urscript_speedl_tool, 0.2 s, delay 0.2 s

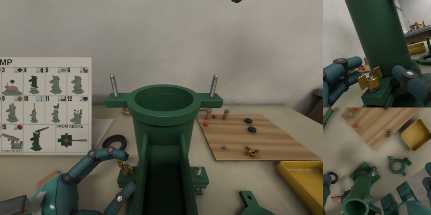R 196 -75 235, -1 100 1, 77 1 -64, 126, tips 0 -74 146, 12 74 147, -12 73 147. L -73 218 130, 90 -17 40, 43 37 -82, 42, tips 0 30 145, 12 -29 146, -12 -29 146. Base. Head 0 30. Camera 310, 0 50 87, 100 0 0

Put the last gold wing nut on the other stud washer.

speedl(in_tool([0.009, 0.010, 0.048, -0.02, 0.07, -0.42]), a=5) # right
rq_move(35) # right
set_thumb([0.000, 0.040, 0.001]) # right
set_index([0.000, -0.039, 0.001]) # right
set_middle([0.000, -0.042, 0.001]) # right
speedl(in_tool([0.081, -0.058, -0.005, -0.02, -0.05, 0.00]), a=5) # left
rq_move(171) # left
set_thumb([0.000, 0.000, 0.000]) # left
set_index([0.000, 0.000, 0.000]) # left
set_middle([0.000, 0.000, 0.000]) # left
set_base([0.000, 0.000, 0.00])
set_head([0.00, 0.00])
